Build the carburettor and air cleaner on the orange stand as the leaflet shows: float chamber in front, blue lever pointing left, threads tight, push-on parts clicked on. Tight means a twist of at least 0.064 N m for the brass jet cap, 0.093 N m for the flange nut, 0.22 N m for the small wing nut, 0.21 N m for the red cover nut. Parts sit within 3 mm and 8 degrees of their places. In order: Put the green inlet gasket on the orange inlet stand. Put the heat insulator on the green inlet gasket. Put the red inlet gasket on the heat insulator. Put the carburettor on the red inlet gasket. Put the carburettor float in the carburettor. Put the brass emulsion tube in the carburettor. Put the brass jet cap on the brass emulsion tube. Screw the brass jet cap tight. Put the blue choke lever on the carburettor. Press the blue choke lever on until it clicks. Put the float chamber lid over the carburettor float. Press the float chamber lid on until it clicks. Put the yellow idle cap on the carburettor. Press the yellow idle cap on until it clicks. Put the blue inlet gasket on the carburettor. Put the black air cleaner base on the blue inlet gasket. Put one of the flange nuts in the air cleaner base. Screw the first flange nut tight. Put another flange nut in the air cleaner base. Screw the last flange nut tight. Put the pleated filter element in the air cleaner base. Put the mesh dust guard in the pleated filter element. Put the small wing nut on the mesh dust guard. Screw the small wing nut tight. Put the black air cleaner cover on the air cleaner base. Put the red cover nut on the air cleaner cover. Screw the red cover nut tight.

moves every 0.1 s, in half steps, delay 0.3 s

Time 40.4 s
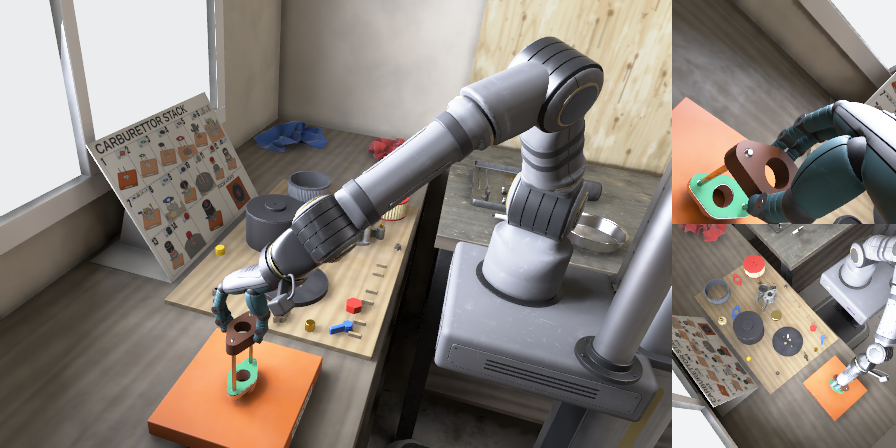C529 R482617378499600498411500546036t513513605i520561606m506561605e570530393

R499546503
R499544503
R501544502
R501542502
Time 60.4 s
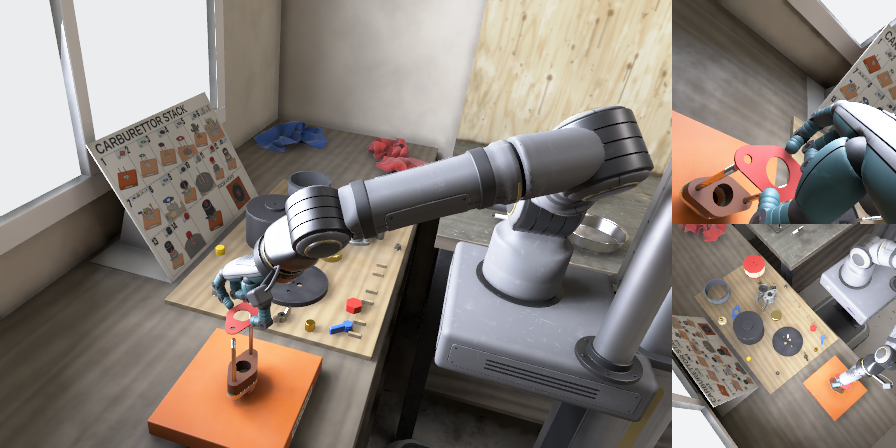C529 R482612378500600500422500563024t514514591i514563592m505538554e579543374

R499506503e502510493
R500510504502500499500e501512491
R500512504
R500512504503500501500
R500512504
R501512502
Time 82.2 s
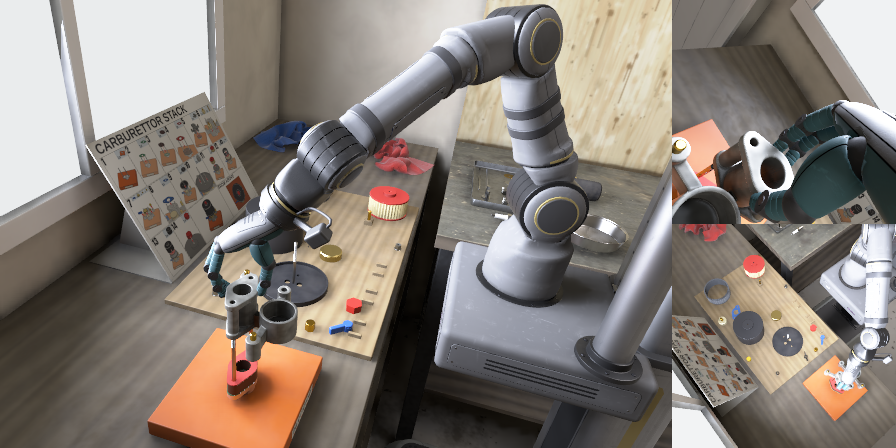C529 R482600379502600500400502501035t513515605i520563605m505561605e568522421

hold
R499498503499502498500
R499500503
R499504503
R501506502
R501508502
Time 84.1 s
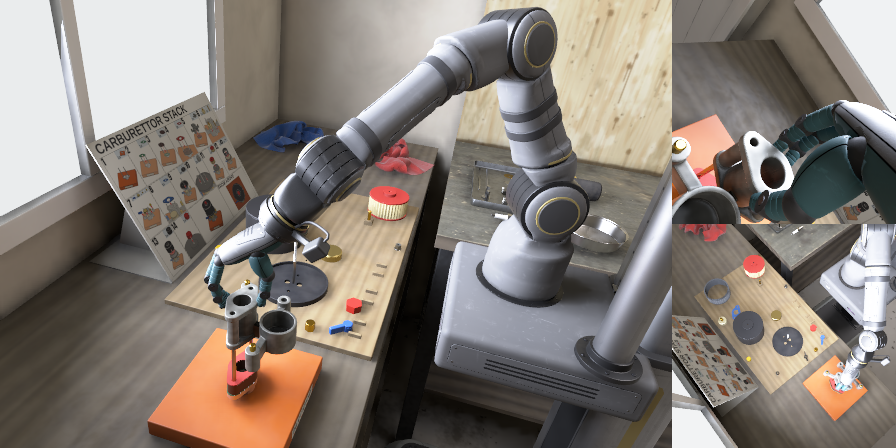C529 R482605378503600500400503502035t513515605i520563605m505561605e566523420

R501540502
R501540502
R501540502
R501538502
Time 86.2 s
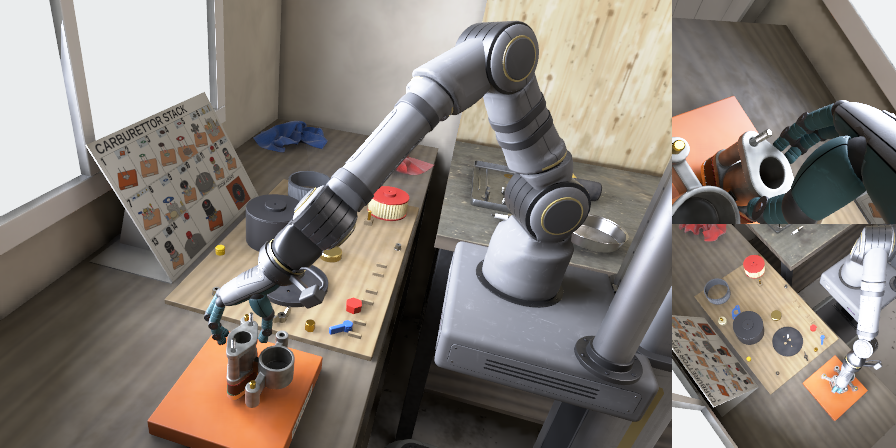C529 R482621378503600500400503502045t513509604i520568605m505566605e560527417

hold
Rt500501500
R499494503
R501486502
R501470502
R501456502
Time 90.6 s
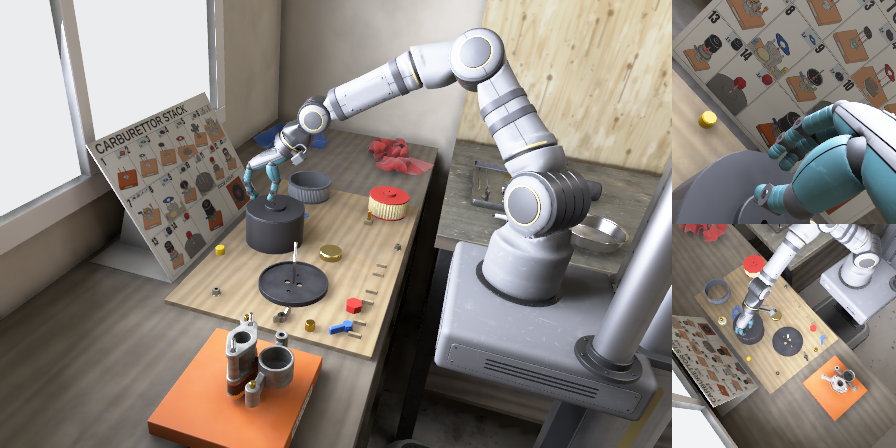C529 R476620488501600500403501524023t513522604i520558606m505557605e569538465

R495548620501508502500
R497554587503508501500
R498554556
R500538528502504499500
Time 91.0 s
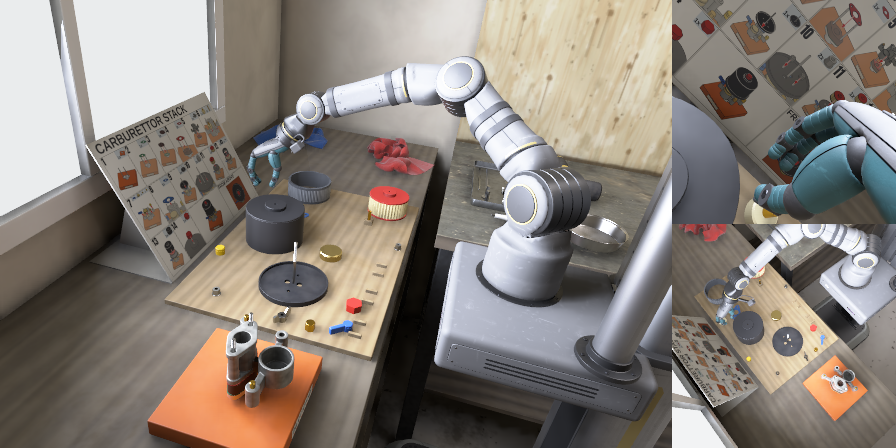C529 R475623512500600499404501528023t513522604i520558606m505557605e568553476

R501522513
hold
hold
hold
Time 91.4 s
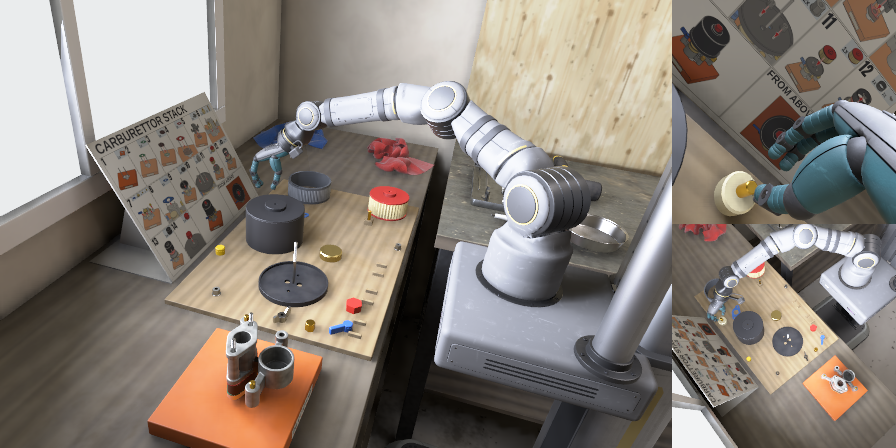C529 R475631523500600500405500531023t513522604i520558606m505557605e565564478

hold
R500498500
hold
R499496498
hold
R499498498
hold
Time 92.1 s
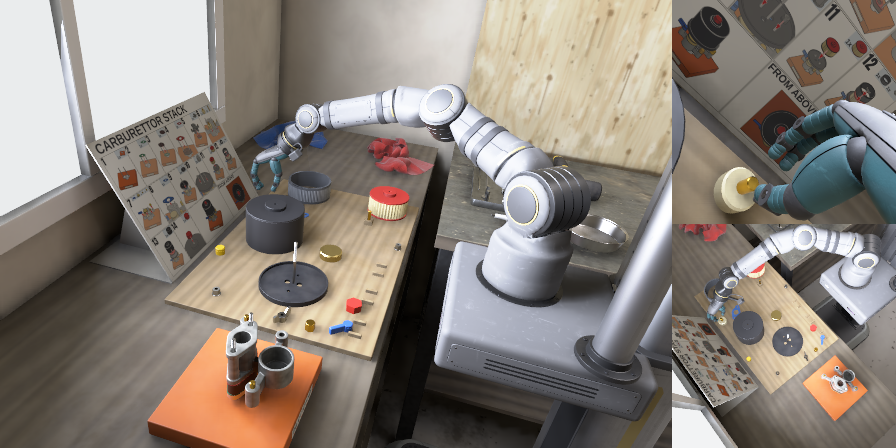C529 R475632524500600500405500531023t513522604i520558606m505557605e564565478

hold
R502516499
R504530500
R504540500
R502538499
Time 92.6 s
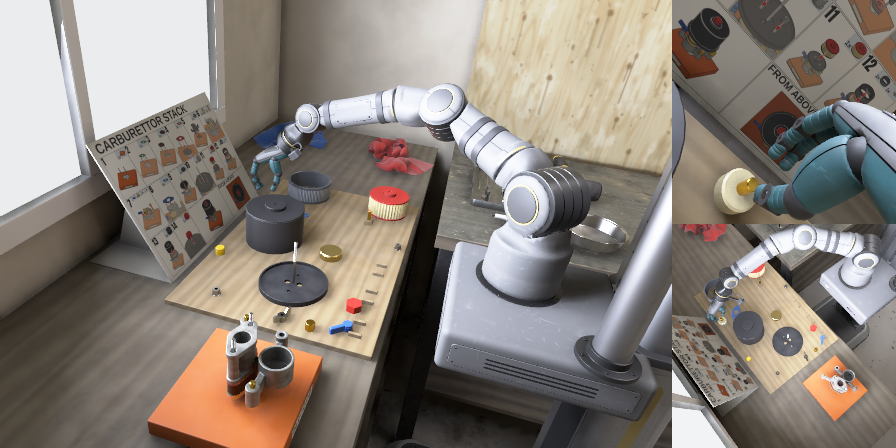C529 R475632524500600500405500531023t513522604i520558606m505557605e564564478

R502530499
R500520500
R500510500
hold
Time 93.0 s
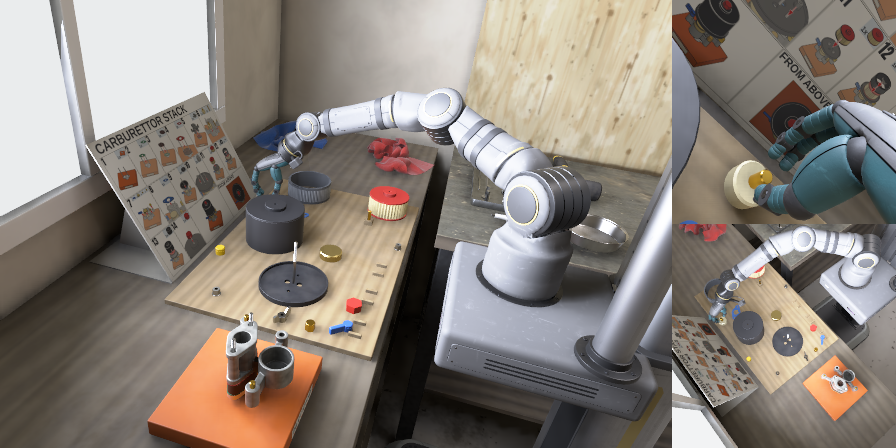C529 R475637524500600500405500531023t513522604i520558606m505557605e564567479

R500502500
Rt500503500i500496500m500497500
Rt500505500i500494500m500495500
Ri500494500m500495500
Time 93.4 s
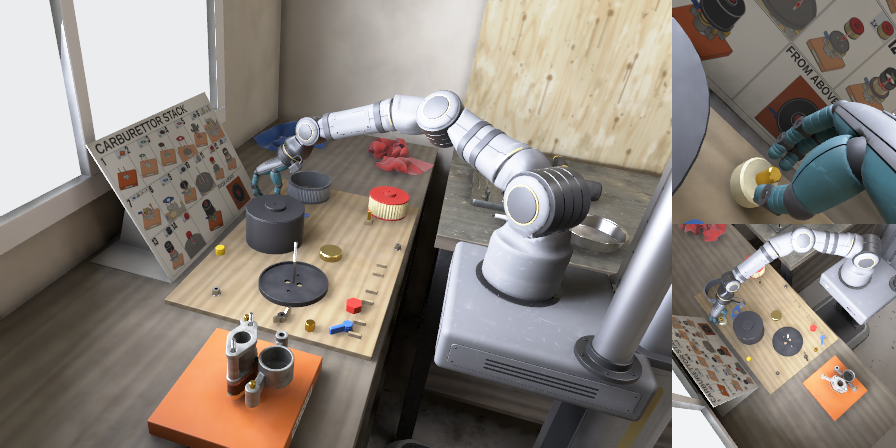C529 R475640524500600500405500531023t513522604i520558606m505557605e564568479

Rt500504500i500494500m500495500
Rt500504500i500494500m500495500
Rt500504500i500494500m500495500
Rt500504500i500493500m500495500
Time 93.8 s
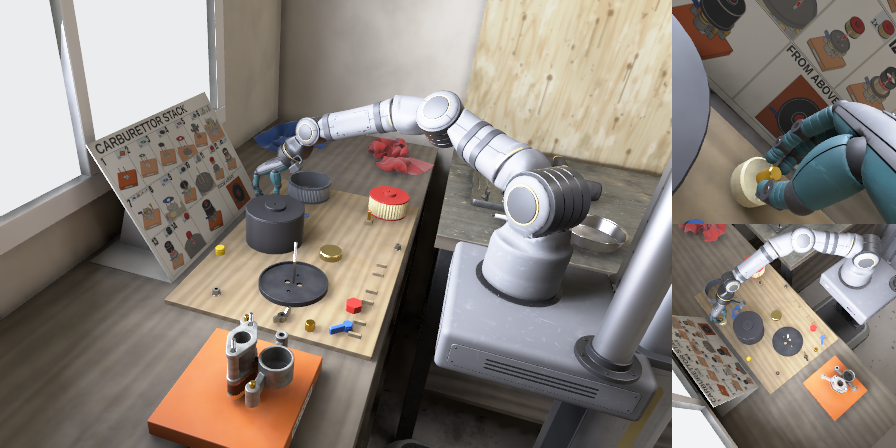C529 R475640524500600500405500531014t513526604i520552606m505552605e564568479

Rt500499500i500498499m500494500
Rt500504499i499496499m500498499
Rt501510496i499495497m500497497
Rt502514496i499494498m500497497
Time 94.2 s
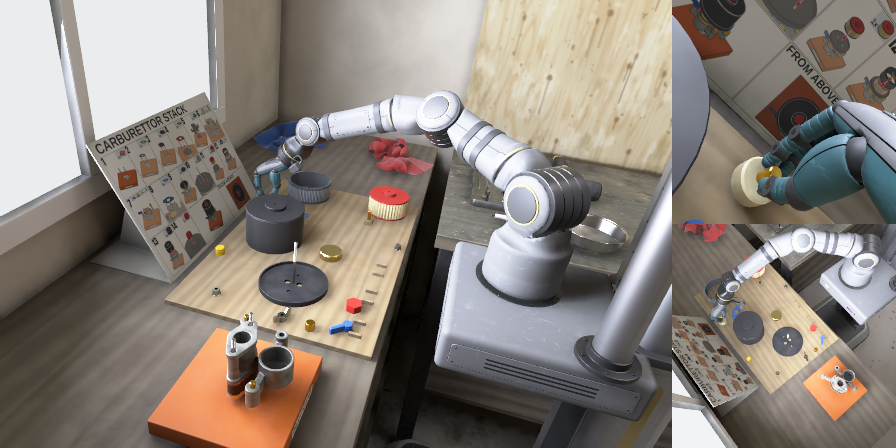C529 R475640524500600500405500531007t513528605i521547607m505548606e564568479

Rt501511497i499496498
hold
Ri498495498
Ri498494498m500495498
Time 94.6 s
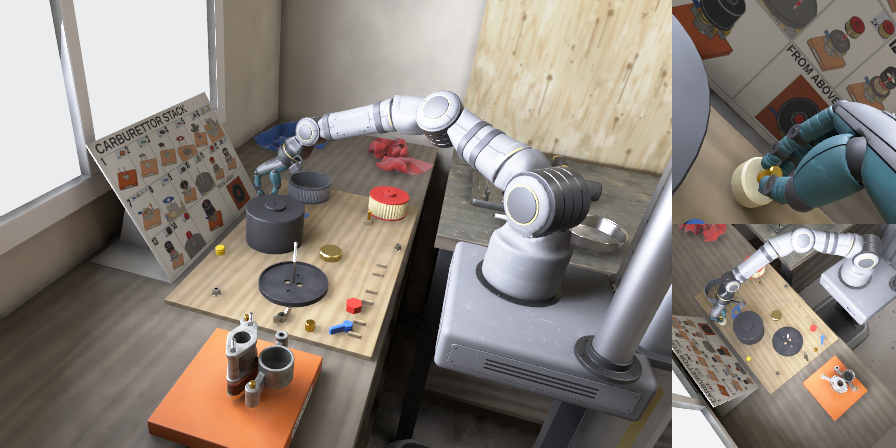C529 R475640524500600500405500531004t513530604i521546606m505547605e564568479

hold
Rt501510497
hold
hold
R500480500t501511496m499494497
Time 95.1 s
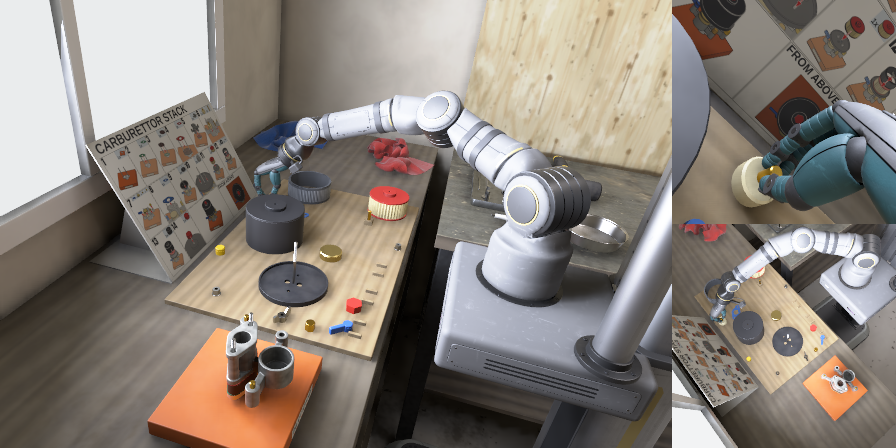C529 R475640524500600500405500531005t513530604i520546606m505547605e564568479

R501456497500504500500
R501422491500508500500i498493497
R503398480500512500500
R506384455500516500500t502511496
R510384427500520500500t502512496
R513402396500522500500e525372432
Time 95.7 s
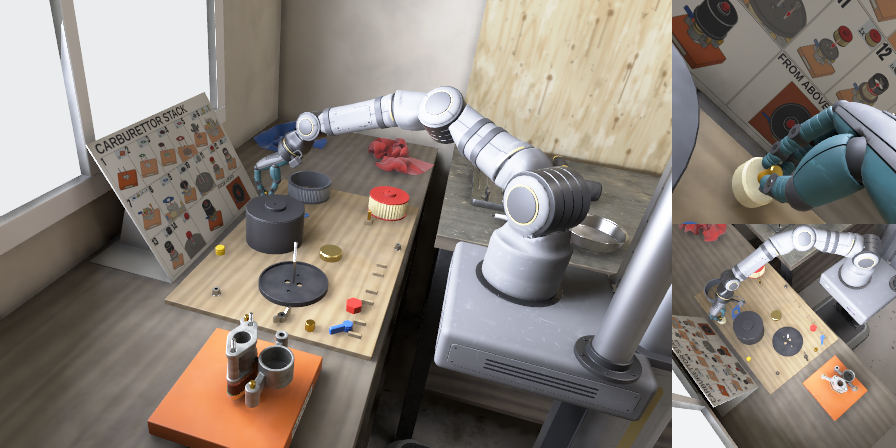C529 R475637524500600500405500532004t513530604i520546606m505547605e564565478

R516426371500522500500
R519452357500522500500
R523468349500522500500
R522478348497522499500
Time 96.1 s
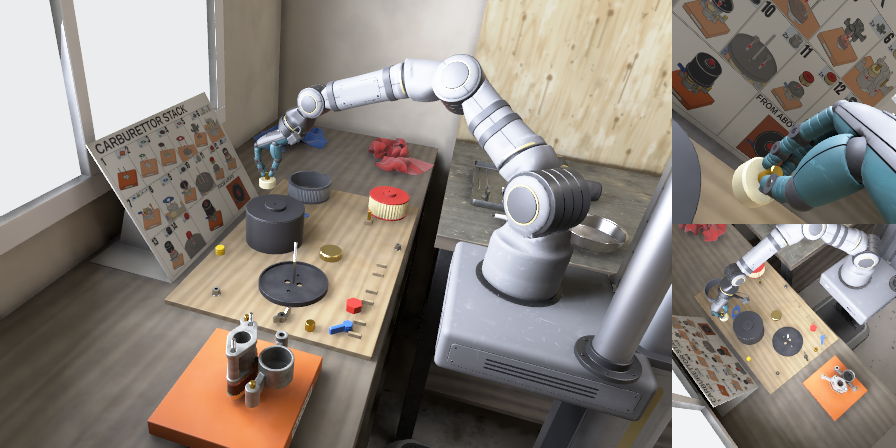C529 R476618514500600500409500541004t513530604i520546606m505547605e567547471

R523482345497524499500
R521484346497524499500
R520482344500524500500
R520482344500522500500
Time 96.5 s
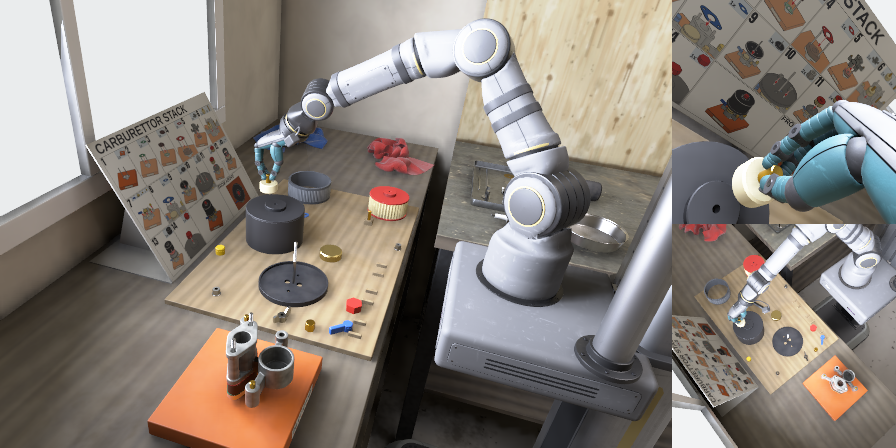C529 R479611492500600501414499552004t513530604i520546606m505547605e569530455

R520482344500522500500
R519484346498522501500
R519484346498524501500
R519484346500524500500
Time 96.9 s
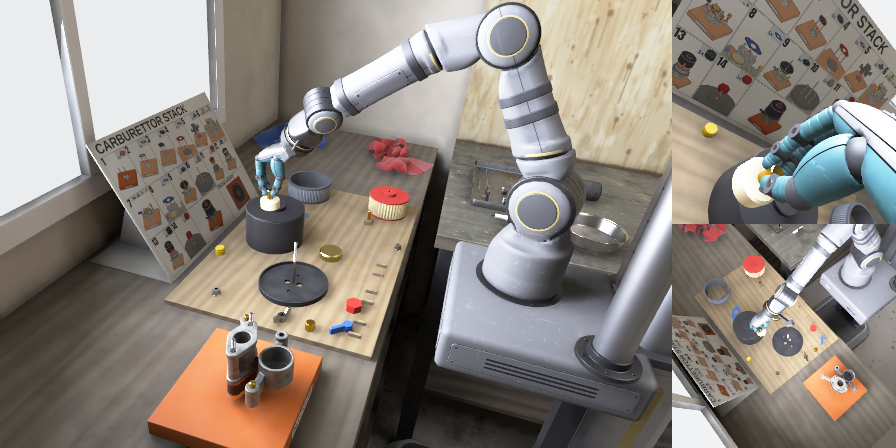C529 R482609467500600500421500562004t513530604i520546606m505547605e571522438

R520484344500522500500
R520484344499522498500e495502470
R521484346499522498500e485506474
R519484346497522499500
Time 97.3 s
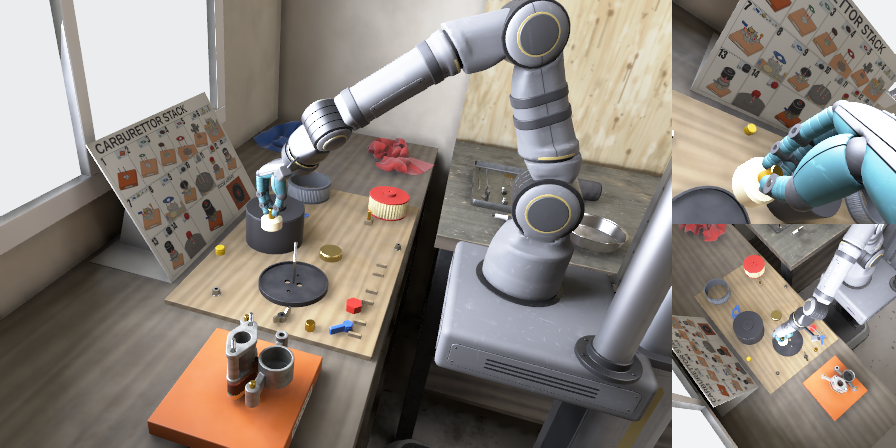C529 R485606443500600500429500571004t513530604i520546606m505547605e574520428

R519482346500522500500
R520482344500522500500
R520486344500522500500
R521496346500522500500
